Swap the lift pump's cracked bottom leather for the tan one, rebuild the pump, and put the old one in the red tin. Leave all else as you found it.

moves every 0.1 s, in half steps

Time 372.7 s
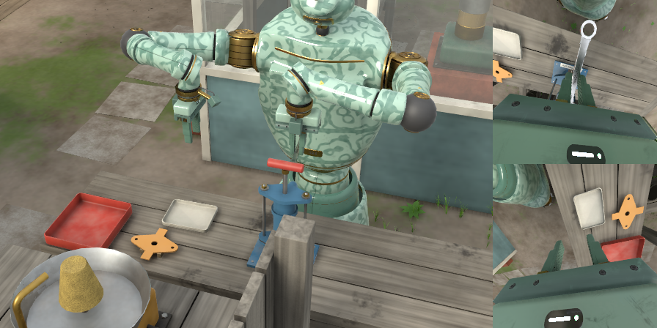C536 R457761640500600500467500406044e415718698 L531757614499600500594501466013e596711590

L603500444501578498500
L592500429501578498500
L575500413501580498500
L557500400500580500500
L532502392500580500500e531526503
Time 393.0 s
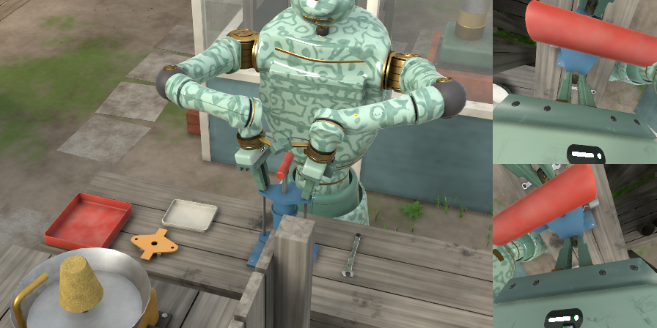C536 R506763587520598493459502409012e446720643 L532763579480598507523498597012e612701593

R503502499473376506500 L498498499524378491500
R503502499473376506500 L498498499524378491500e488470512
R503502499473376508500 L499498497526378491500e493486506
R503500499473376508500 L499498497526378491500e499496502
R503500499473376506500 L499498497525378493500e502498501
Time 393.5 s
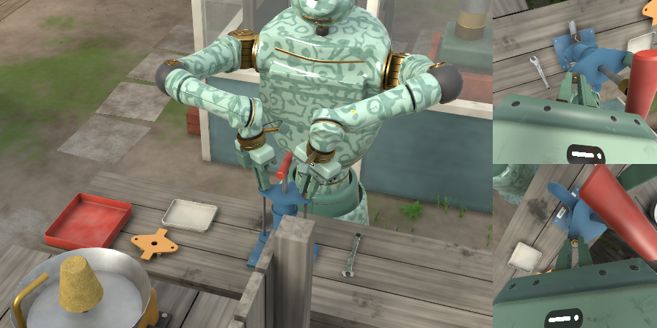C536 R506763587519598494562483424013e446715644 L531763579481598507424481562013e610694595

R503500499473384506500 L499496497523386493500e504502500
R503500499483426504500 L499498497515426496500
R502500501493470501500
L501498498
hold
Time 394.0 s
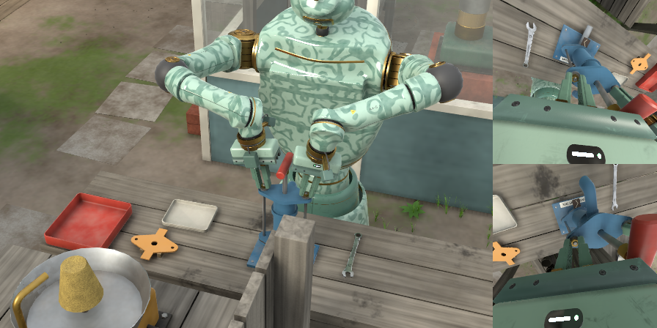C536 R506763587520598494593479470013e446714644 L531763579481598507403480511013e609694596

R503500499501508498510 L501498498497508501510
R503500499511548496509 L501498498489550504500
R502500501518594493500 L500498500481594509500
R500500500523618493500 L500500500476618509500
R499500502526622491500 L499500502476622509500
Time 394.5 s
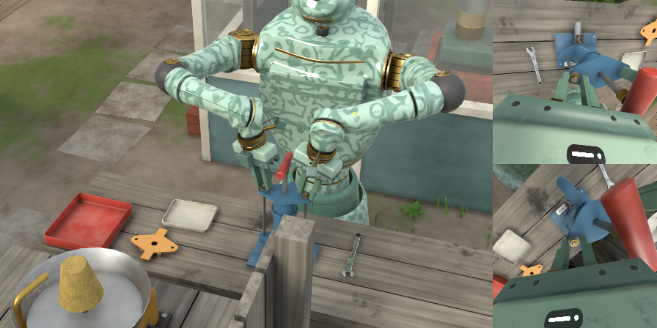C536 R506763587520598493563482425022e446715644 L532762579480598507424480562023e612700593

R501500503527622492500 L499500502476624509500
R500500500526622491500 L500500500476624509500
R502500501525622493500e502522494 L502498501476622509500
R499498502525624493500 L501500503476622509500
R501500503527624492500 L499500502476622511500e499534493
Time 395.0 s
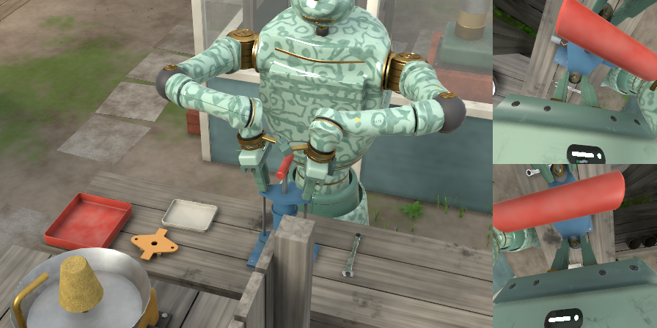C536 R506763587520598493460502408022e446720643 L532762579480598507523497597023e613712590

R500500500526622491500 L499500502476622509500
R500500500525622493500 L499498502474622509500
R499498502527622494500 L499500502476622509500
R501498503527622494500 L499500502476622509500
R502500501525622493500 L502500501476622509500
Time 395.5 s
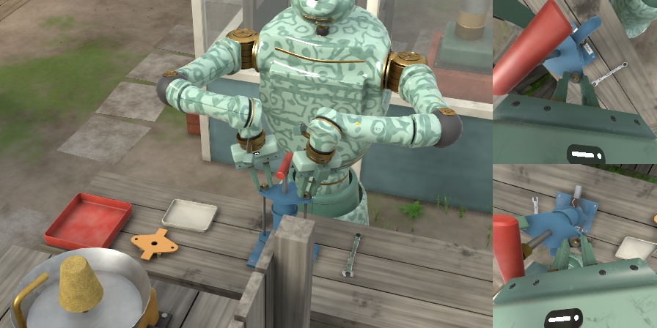C536 R506763587520598494402520496022e446724643 L531762579481598507596517523023e612722588

R502500501525622493500e504528495 L501500503476622511500
R502500501526622491500 L499500502476622511500
R502500501526622491500 L500500500476622509500
R499498502525622493500 L499498502476622509500
R501498503527620494500 L501500503476622509500
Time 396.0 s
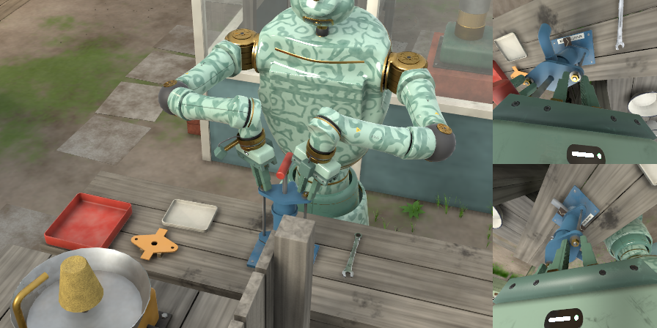C536 R506763587520598493455516588022e447730642 L531762578480598507561518423023e609732588

R502500501527622492500 L501500503476622509500
R500500500526622491500e511532496 L499500502476622509500
R499500502523614493500 L499498502478614510500
R501500503515574496500 L500498500484572506500
R502500501507528499478 L500500500493528501477
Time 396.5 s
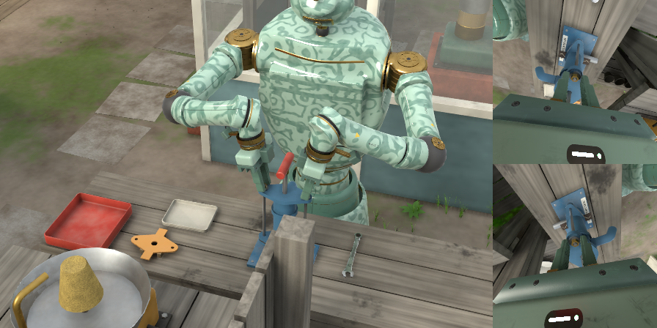C536 R506763587520598493548496588022e449737641 L531762578480598507469500405023e606741589

R502498501502504501500
hold
hold
R499500502497490501500 L500500500502492501500
R499500502490450502500 L500500500510450498500
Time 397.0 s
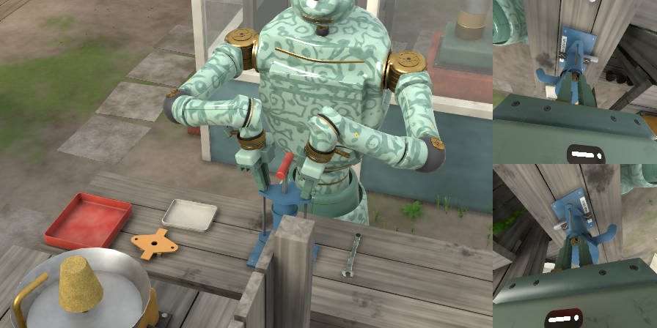C536 R506763587520598493548497588013e450736641 L531762579480598507469500405013e606741589

R500502500481406505500 L502500501518406493500
R500502500475384507500 L502502501524382491500
R500502500473380508500 L502502501526378490500
R500502500473378508500 L501502503526378490500
R498502499473376508500 L501502503526376490500
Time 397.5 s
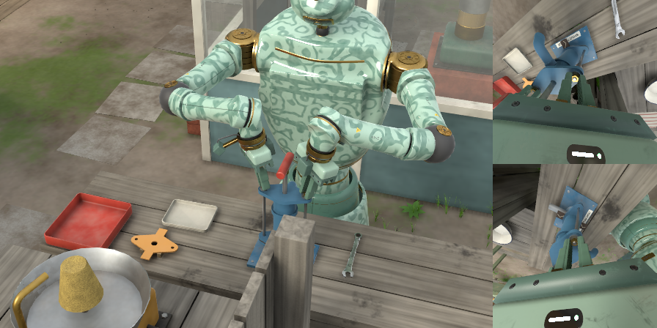C536 R506763587520598494455515588013e448730642 L531762578480598506560517422013e610731588

R498502499473378508500e494484504 L501500503526376491500
R499502497471378507500 L501500503526378491500
R501502498472378505500 L501500503526378490500
R501502498472378505500 L501500503526378490500
R501502498473378506500 L499500502526378491500
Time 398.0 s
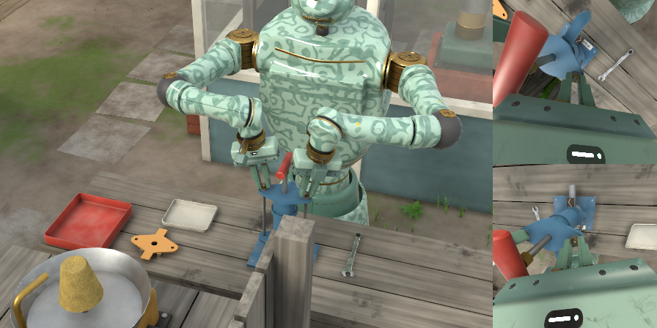C536 R506763588520598494402520496013e446724643 L532762578481598506596517523013e612721588

R501502498473378508500 L499500502526378491500
R503500497473376508500 L499500502526378491500
R503500497473376506500 L499500502524378491500
R503500497473378506500 L499500502524378491500
R503500499473378506500 L497500501524378491500
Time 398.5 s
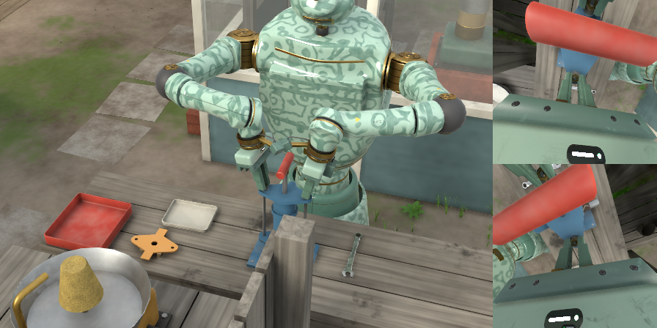C536 R506763587520598494460502409012e446719643 L532763579481598506523498597012e613711590

R503500499473378506500 L497498501526378491500
R503500499473378506500e499492502 L498498499526378491500
R504500500473376506500 L498498499526378491500
R504498500473376506500 L499496497524376491500
R504498500473378506500 L499496497523376493500
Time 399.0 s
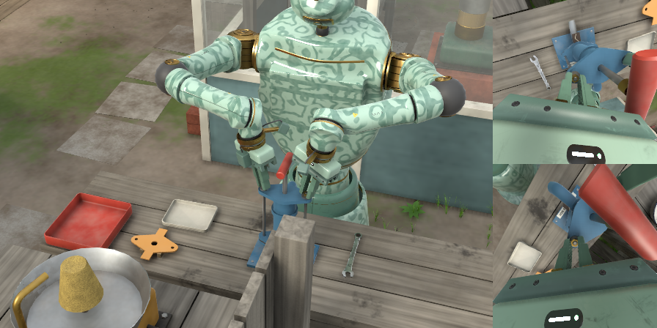C536 R506763587520598494563483424013e446715644 L532763579481598507424481562013e611700593

R502498501473386506500 L499496497520386494500e490456518
R502498501483424504500 L499496497515426496500
L501496498505470498500
hold
R502498501498500499500
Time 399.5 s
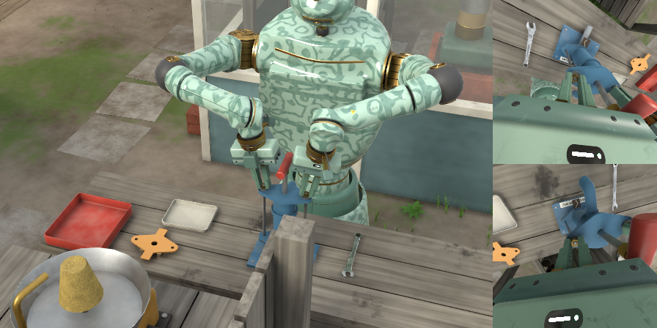C536 R506763587520598494593479470013e446713644 L531763579481598507403480511013e610694595

hold
R502498501501508498510 L501496498497510503510
R502498501511548496509 L501496498489550506500
R502498501518594493500 L501498498482594507500
R502500501525618493500 L500500500476618509500
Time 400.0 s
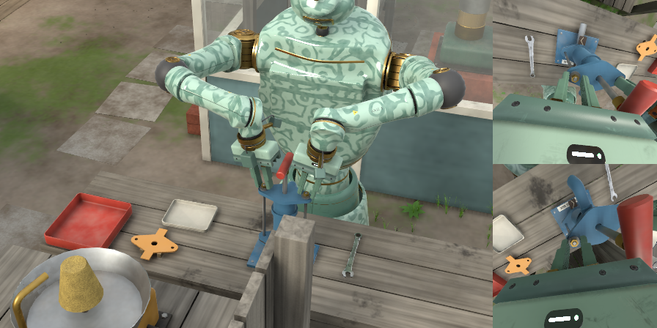C536 R506763587520598493578480440022e446714644 L532762579480598507412479543023e611698594

R499500502525622493500 L499500502476622509500e508540486
R499500502525622493500e499520497 L499498502476622509500
R499500502526622491500 L499498502476622509500
R500500500526622491500 L500500500474622509500
R502498501525622493500 L502500501474622509500
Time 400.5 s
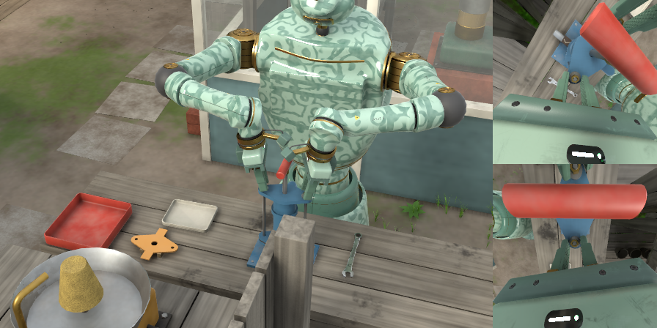C536 R506763587520598493480497402022e446718643 L531762578481598507501493600023e613709590

R502498501525620493500 L501500503476622509500
R501498503526622491500 L499500502476622509500
R499500502526622491500 L499500502476622509500
R499500502527622494500e502524496 L499500502476622509500
R500500500527622494500 L499500502476622509500
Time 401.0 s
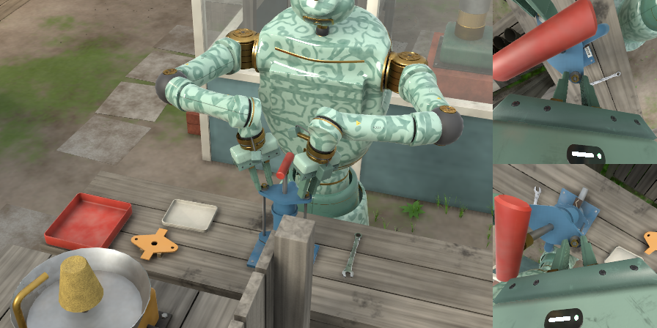C536 R506763587520598493405518474022e446723643 L531762579481598507589515544023e612720588

R502500501527622494500 L499500502476622509500
R502498501525622493500 L499498502476622511500
R501498503525622493500 L501498503476622511500
R501500503525622493500 L501500503476622509500
R499500502526622491500 L499500502476622509500
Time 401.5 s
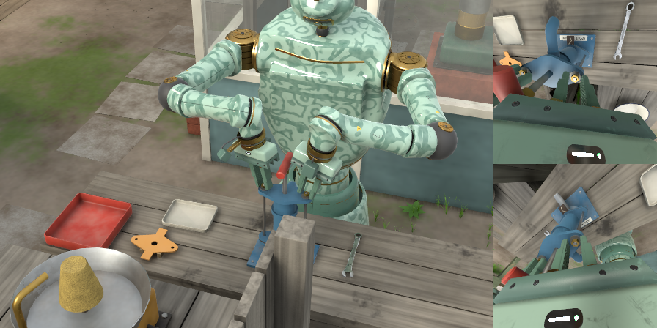C536 R506763587520598493437518575022e447728642 L532762579480598507576520438023e610731588

R500500500526622491500e509530495 L499500502476622509500
R500500500527622494500 L502500501476622509500
R501500503527622494500 L501500503476622509500
R501498503525614493500 L499498502476614509500
R501498503515574496500 L499498502484574506500
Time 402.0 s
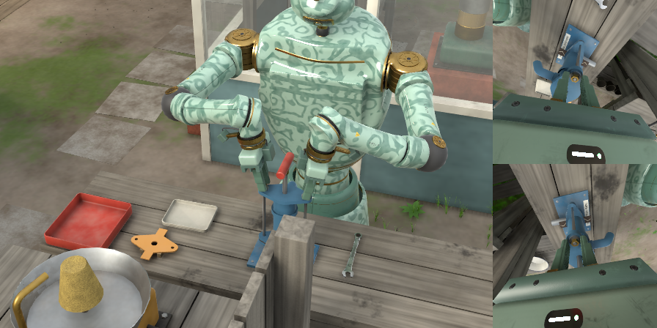C536 R506763587520598493538499593022e449735641 L531762579480598507480503402023e606740589

R500500500505530498478 L499500502495530502477
hold
L500498500500498500500
hold
R500500500499490502500 L500498500503490499500
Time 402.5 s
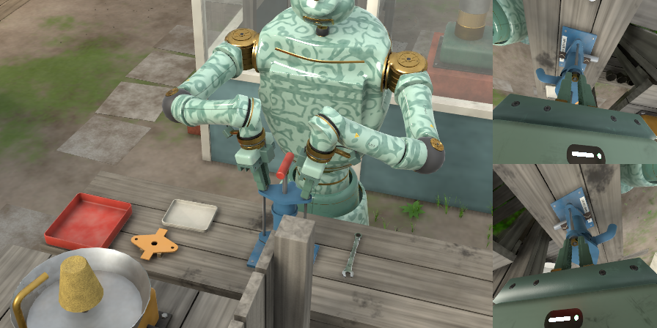C536 R506763587520598493549496587014e449736641 L531762579480598507468500405013e605742589

R500500500489450504500 L502500501511452496500
R500500500481408505500 L502500501518408493500
R500500500475384507500 L502500501522382490500
R500502500473378508500e491480505 L499500502524378491500
R500502500473378508500 L499500502526378491500
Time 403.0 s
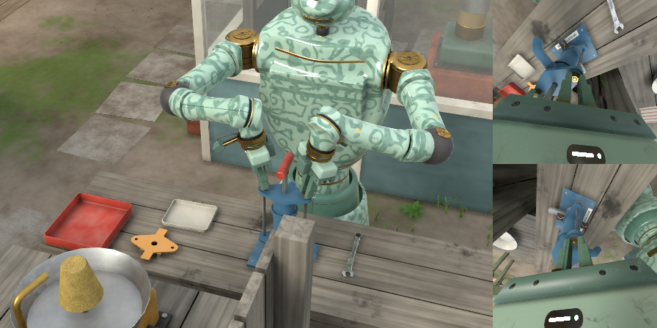C536 R506763587520598494465513593013e448731641 L531762578480598506552516416013e609734588

R500500500473378506500 L499500502526378491500
R500500500472378505500 L499500502526378490500
R501500498472378505500 L499500502526378491500
R501500498471378507500 L499500502526378491500
R501500498473378508500 L499500502526378491500
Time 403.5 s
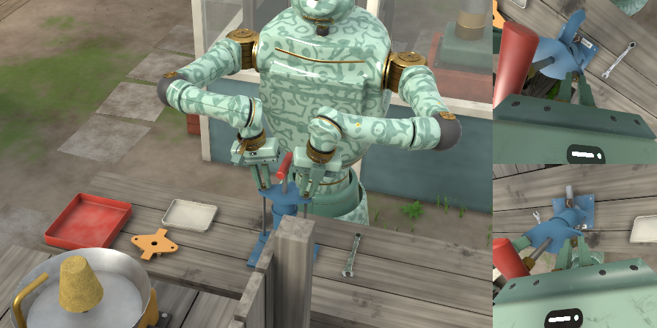C536 R506763587520598494402520507013e446724642 L532762578480598506598519511013e612723588

R501500498473376506500e496488505 L499500502526376491500
R501500498473378506500 L499500502524378491500
R501500498473378506500 L499500502524378491500
R503500499473378506500 L499500502524378491500
R503498499473378506500 L499500502526378491500
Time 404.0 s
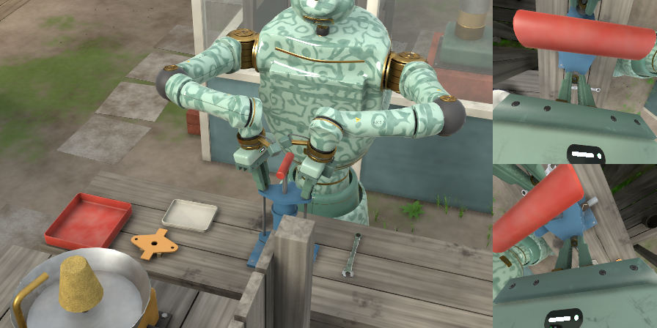C536 R506763587520598494450504414012e446720643 L532762579480598506533501594012e613713590

R503498499473378506500 L500498500526378491500
R503498499473378506500 L498498499526378491500
R503498499473378508500 L498498499524378491500
R503498499473376508500 L498498499524378491500
R502498501473376506500e503490499 L499496497526378491500e491454516
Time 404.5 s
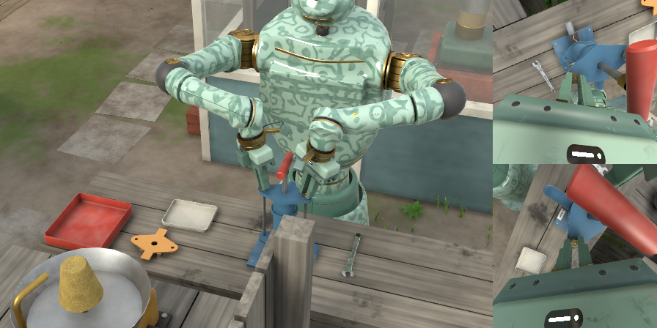C536 R506763587519598494554484418013e446715644 L531762579481598506432482571013e612703592

R502496501473378506500 L499496497525378493500
R502496501474386504500 L501496498521386492500
R502496501483426504500 L501496498513426495500
L501496498505470498500
hold
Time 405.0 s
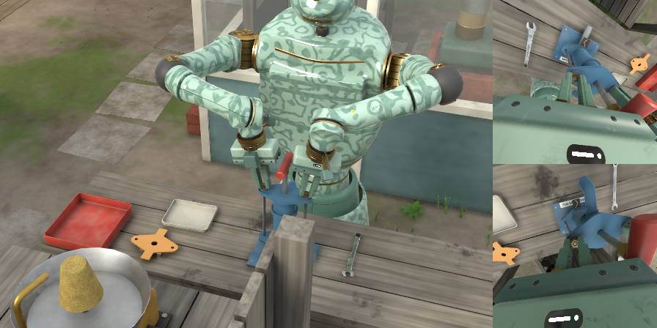C536 R506763587520598494593479470013e446713644 L531762579481598507403480511013e610695595

hold
R502496501509548495510 L501496498489550504510
R502496501518596493509 L501496498481600509500
R502498501526620491500 L500498500476622511500e512542483
R500500500527622492500 L500500500476622511500
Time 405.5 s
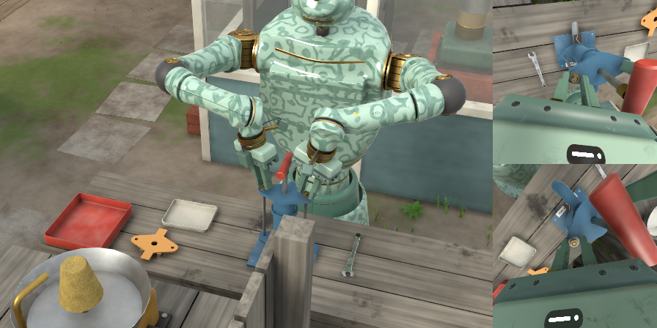C536 R506763587520598494554483418022e446714644 L531762578480598507432481570023e612700593

R499500502525622493500 L499500502474622509500
R499500502525622493500 L501500503474622509500
R500500500525622493500e499522497 L501498503476622509500
R500500500527624492500 L502500501476624509500
R502500501526624491500 L500500500476622509500
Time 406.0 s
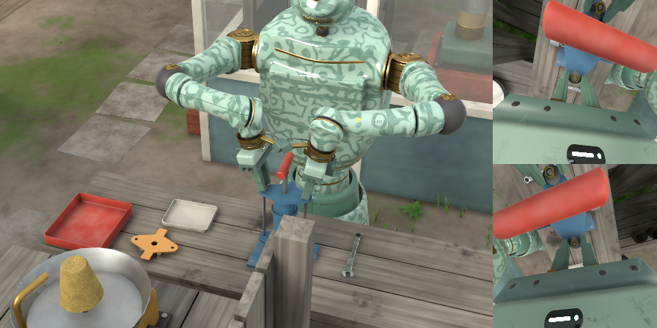C536 R506763587520598494450505414022e446719643 L532762578480598507534500594023e613712590

R501498503525622493500 L499500502476622509500
R499498502525622493500 L499498502474622509500e493532495
R499498502525622493500 L499500502474622509500
R499500502526622491500 L499500502476622509500
R502500501526622491500 L501500503476622509500
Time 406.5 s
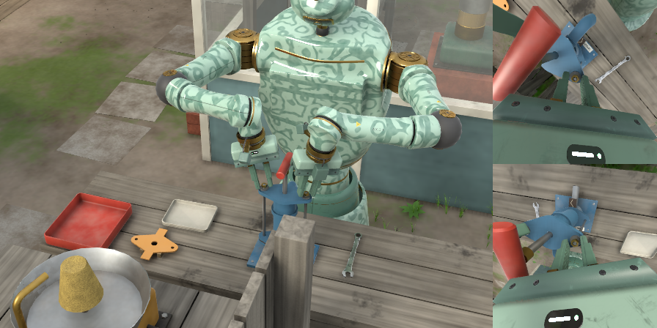C536 R506763587521598493402521507022e446723643 L531762579481598507598519512023e612722588

R502500501527622492500e507526494 L499498502476622509500
R501500503527622494500 L499498502476622509500
R501500503527620494500 L499500502476620509500
R501500503525622493500 L502500501476622511500
R500498500525622493500 L501500503476622511500
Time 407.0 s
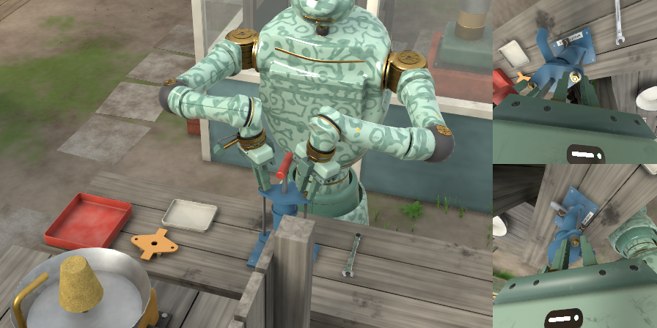C536 R506763587520598493465514593022e447729642 L532762578480598507552516416023e609732588

R500498500526622491500 L499500502476622509500
R500500500527622492500e511530494 L499500502476622509500
R501500503525614493500 L499498502479614508500
R501500503515572496500 L502498501485574504500
R501498503505528498478 L499498502493528501477
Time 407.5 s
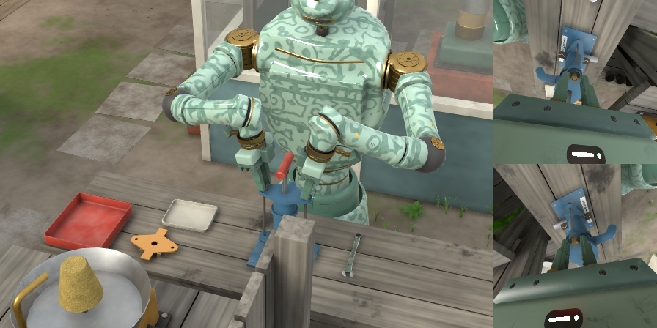C536 R506763587520598493549496587019e449735641 L531762578481598507468500405023e605740589

hold
L500500500500500500500
hold
R500498500499492502500 L502500501502492501500
R500500500489452504500 L502500501510450498500
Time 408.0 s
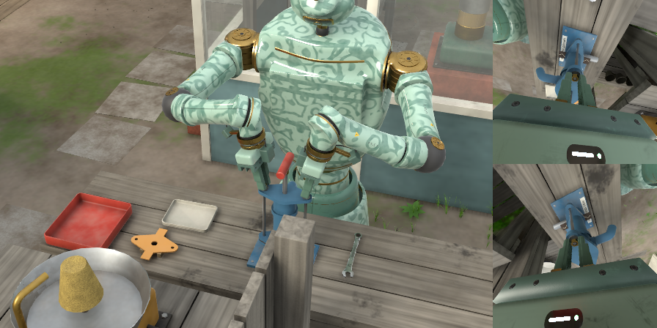C536 R506763587520598494544497590014e449735641 L531762579480598507472501404013e605741589

R500500500480408506500 L502500501518406493500
R500500500475384507500 L502502501524382491500
R500500500473378508500 L499502502524378489500
R500500500473376508500 L499502502526376490500
R500500500471378507500 L499502502526376490500
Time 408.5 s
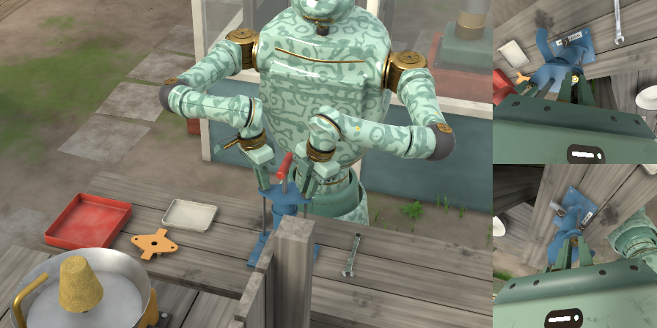C536 R506763587520598494445516582014e447728642 L531762578480598506569518430013e610731588

R500500500473378506500e494484504 L501502503526378491500e511470500
R501498498473378506500 L501502503526378491500
R501498498473378506500 L499502502526378491500
R501498498473378506500 L499500502526378491500
R500498500473378506500 L499500502526378491500
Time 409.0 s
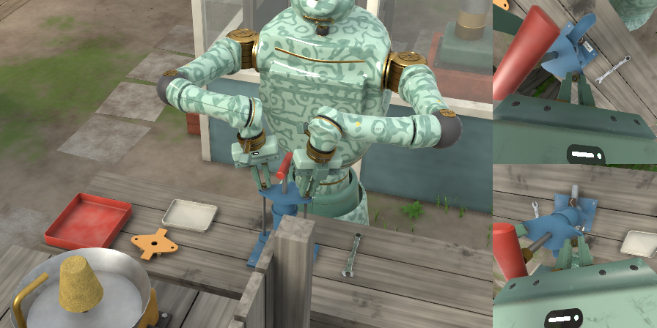C536 R506763587520598494403519485013e446723643 L532762578480598507593516533013e612722588

R500498500473378506500 L499500502524378491500
R500498500473378506500 L499500502524378491500
R502498501473378506500 L499500502524378491500
R502498501473378506500 L499500502524378491500
R500498500473378508500 L500500500526378491500
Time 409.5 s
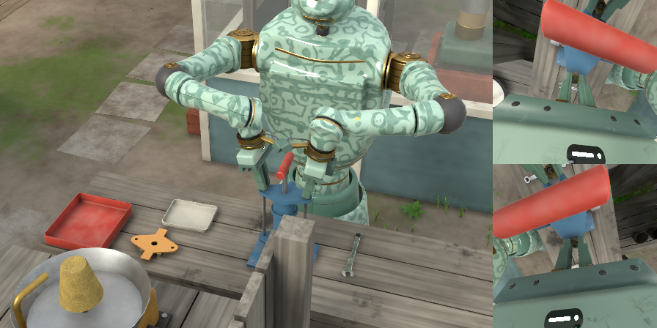C536 R506763587520598494470500405012e446718644 L532762579481598506512496599012e613711590

R500498500473378508500e499490502 L498498499526378491500
R500498500473378508500 L498498499526378491500e496450514
R500498500473378506500 L498498499524378491500
R500496500473378506500 L499496497524378491500
R500496500473378508500 L499496497524378491500
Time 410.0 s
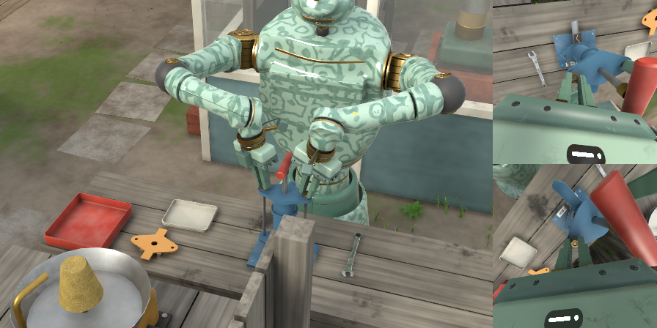C536 R506763587520598494571481432013e446715644 L531762579481598507418480554013e612700593

R500496500475386507500 L499496497523384493500
R501496498483426504500 L499496497513426495500
R501496498493470501500 L501496498505470498500
hold
hold
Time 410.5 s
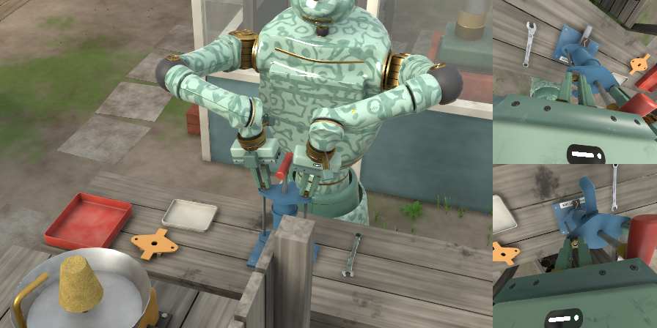C536 R506763587520598494593479471013e446713644 L531762579481598507403480510013e610695595

R501496498508550497510 L501496498489550506510
R501496498518598495509 L501496498481600509500
R500498500525622493500 L501496498476622511500e512540483
R501500503526624491500 L500500500476624509500
R501498503526622491500e496520500 L499498502476622509500
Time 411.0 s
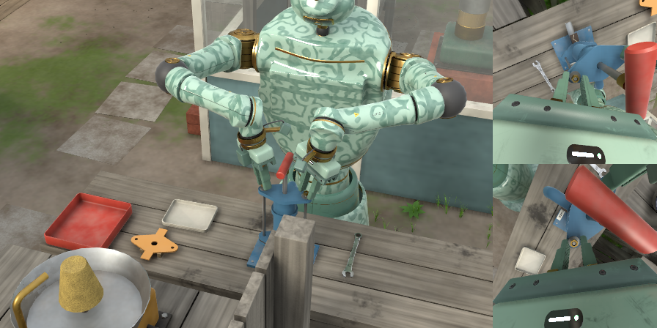C536 R506762587520598493535487407022e446714644 L531762579481598507449484584023e612702592

R499500502526622491500 L499500502476622509500
R500500500525622493500 L500500500476622511500
R500500500525622493500 L499500502476622511500
R501498503525622493500 L501498503474622509500
R499500502527624492500 L501500503474622509500
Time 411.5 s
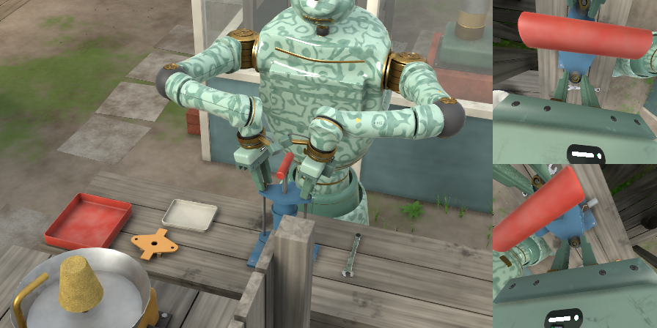C536 R506762587520598493433509426022e446719643 L532762578480598507553505585023e613714589

R499500502527622492500 L499500502476622509500
R500500500525622493500e502524496 L499500502476622509500e495534496
R502498501525622493500 L499498502476622509500
R501498503525622493500 L499498502476622509500
R501498503525622493500 L499500502476622511500
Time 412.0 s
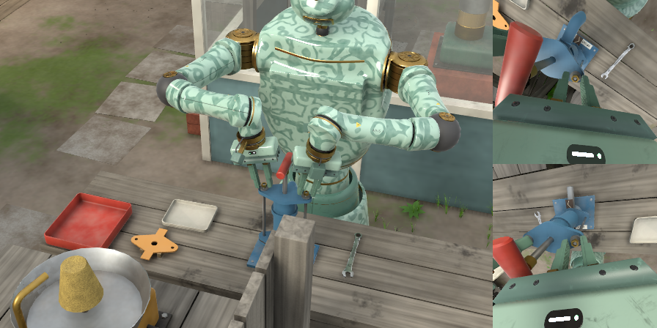C536 R506762587520598493407521529022e446724643 L531762579481598507597520490023e611724588

R502500501527622492500 L500500500476622511500
R502500501527622492500 L502500501476622509500
R500500500525622493500 L501500503474622509500
R499500502525622493500e506530496 L498500504476622509500
R501498503525622493500 L499498502476622509500
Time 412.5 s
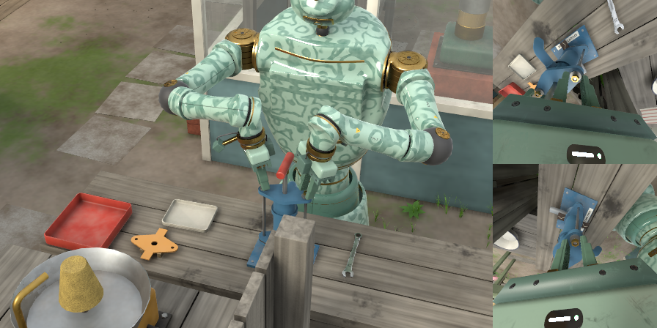C536 R506763587520598493486510599022e447730642 L531762579481598507532513406023e608734588

R501500503527622492500 L500498500476622509500
R502500501525614493500 L500498500478614510500
R500500500515574496500 L501500503486574507500
R500498500505528498478 L501500503495528502477
L501500503498504499500
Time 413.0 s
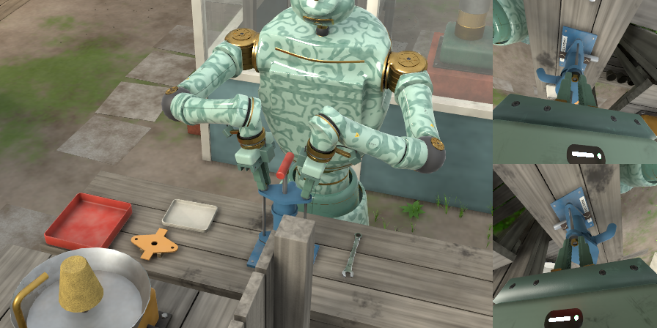C536 R506763587520598493550496587014e449734641 L532762579480598507467500406014e605741589

hold
hold
R499498502499492502500 L499498502502492501500
R499500502489452504500 L499498502508450497500
R500500500480406506500 L500500500518406493500
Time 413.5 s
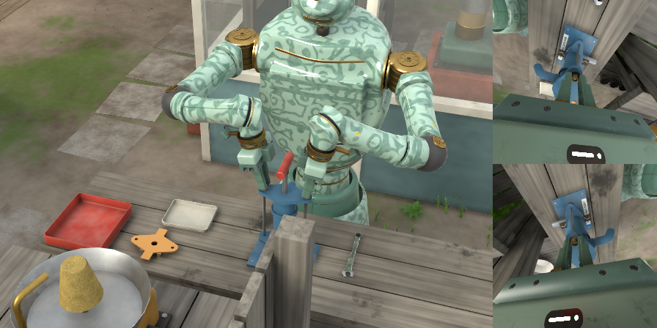C536 R506763587520598494529500596014e449733641 L531762579480598506490504401014e606740589

R500500500475382507500 L500500500524384491500
R500500500473378508500 L500500500526378491500
R500500500471378507500e491484505 L500500500526378491500e514466497
R498500499471378507500 L499500502526378491500
R500500500473378506500 L501500503526378491500
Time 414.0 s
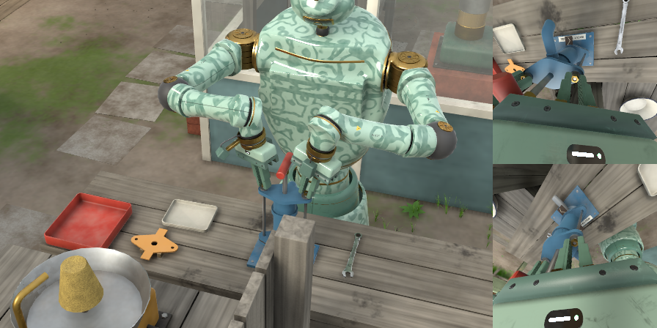C536 R506763587520598494428519567013e447727642 L531762578480598506583520448014e610730588

R500500500473378506500 L499500502524378491500
R501500498473378506500 L499498502524378489500
R501500498473378508500 L499498502526378491500
R501498498473378508500 L500498500524378491500
R501498498473378506500 L500498500524378491500
